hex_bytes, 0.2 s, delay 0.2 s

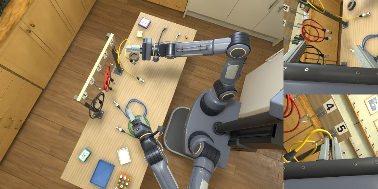R -75 809 488, -100 -2 6, 4 -91 42, 5. L -32 887 147, -36 39 85, 50 85 -18, 110. Base. Camera 1222, -1 96 28, 100 1 0

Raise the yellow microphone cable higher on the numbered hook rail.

8027F2802800800800FCB800800800800800800000800800800
